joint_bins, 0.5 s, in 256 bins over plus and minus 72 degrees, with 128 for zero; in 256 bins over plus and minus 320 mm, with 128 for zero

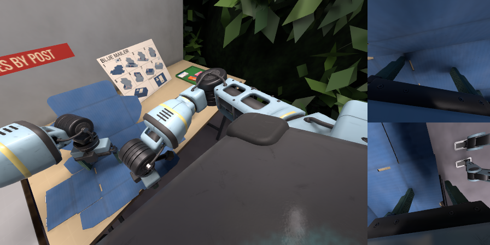R joints 104 23 -105 121 -111 80 13, 359 -55 10, 11 0 -99, -99 3 -11, 75. L joints 110 12 -107 73 -83 79 -145, 525 63 17, -11 7 -99, -43 -90 -2, 109. Torso joints 447. Base. Head -40 48. Camera 149 -50 509, 51 -43 -74, -64 -77 0

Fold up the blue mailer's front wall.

130 128 129 125 131 127 125 174 126 127 128 126 127 127 127 255 128 128 128 128 128 128
